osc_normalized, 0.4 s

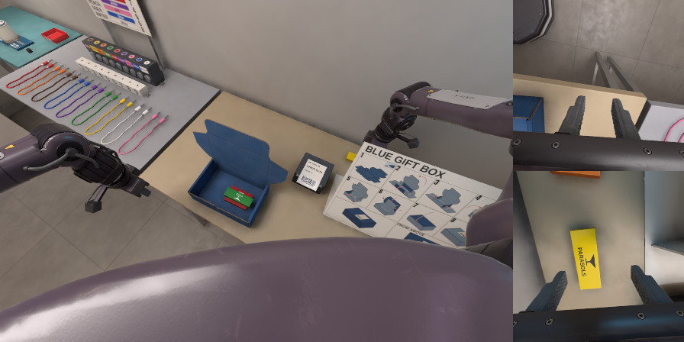R 497 -493 73, 1 0 -100, -80 60 0, 86. L 426 330 133, 15 4 -99, 49 86 11, 35. Base. Camera 121 -10 715, 49 -6 -87, -13 -99 0

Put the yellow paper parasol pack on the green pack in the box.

[-0.008, -0.014, -0.010, 0.000, 0.000, 0.000, -0.56, 0.003, 0.000, -0.001, 0.000, 0.000, 0.000, 0.36, 0.000, 0.000, 0.000]
